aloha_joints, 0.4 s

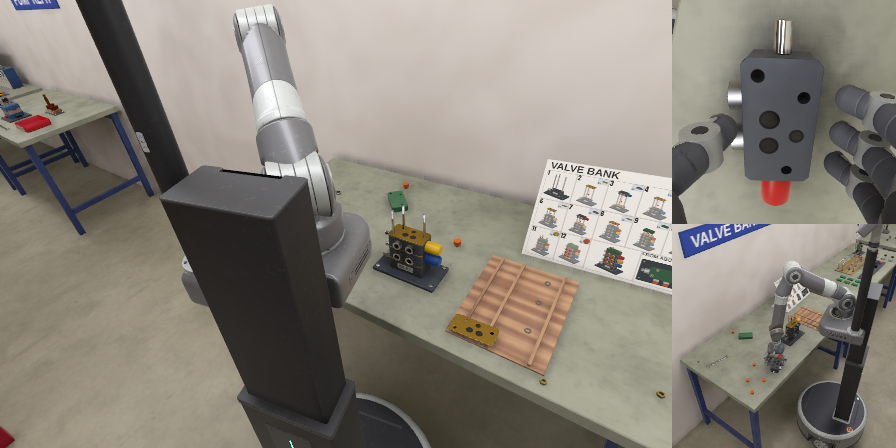R joints -37 51 -1 120 -5 8 29, 409 253 47, 3 0 -100, 99 14 2, 73, tips 0 -49 176, 30 47 178, 0 47 178, -30 47 178. Torso joints 937. Base. Camera -457 -360 860, 71 40 -59, 41 -90 -12
[-0.645, 0.899, -0.010, 2.094, -0.081, 0.147, 0.504, 0.48, 0.000, -0.049, 0.176, 0.030, 0.047, 0.178, 0.000, 0.047, 0.178, -0.030, 0.047, 0.178, 0.937, 0.000, 0.000, 0.000]

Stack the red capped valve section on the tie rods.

[-0.647, 0.920, -0.011, 2.088, -0.075, 0.126, 0.510, 0.38, 0.000, -0.041, 0.176, 0.030, 0.039, 0.178, 0.000, 0.039, 0.178, -0.030, 0.039, 0.178, 0.937, 0.000, 0.000, 0.000]
